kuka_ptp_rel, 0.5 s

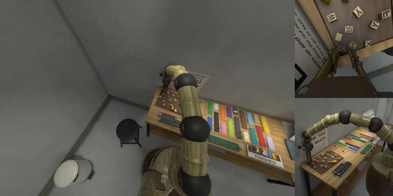R joints -16 55 17 55 0 53 134, 773 206 71, -1 -1 -100, -88 48 0, 33. Torso joints 257. Base. Camera 51 214 955, 52 14 -84, 26 -96 0

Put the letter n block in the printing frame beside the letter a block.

PTP_REL {A1 -0.31, A2 1.42, A3 -0.71, A4 -1.81, A5 -0.28, A6 0.15, A7 1.30}
